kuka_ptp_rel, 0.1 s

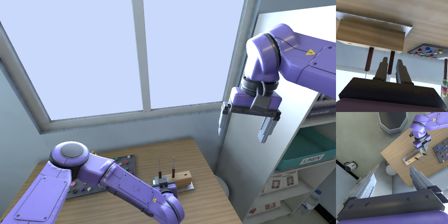R joints 140 24 69 79 90 125 -173, 479 -100 448, 0 0 -100, 0 100 0, 94. L joints 92 30 59 121 -111 -123 171, 506 148 107, 78 38 -50, -44 90 0, 26. Torso joints 716. Base. Camera 138 22 695, 83 21 -51, 24 -97 0

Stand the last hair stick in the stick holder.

R: PTP_REL {A1 -0.22, A2 0.07, A3 0.08, A4 0.27, A5 0.01, A6 -0.32, A7 0.36}
L: PTP_REL {A1 0.42, A2 2.87, A3 -0.25, A4 2.08, A5 -1.65, A6 3.02, A7 -5.18}
SET_torso({t1 2.1})
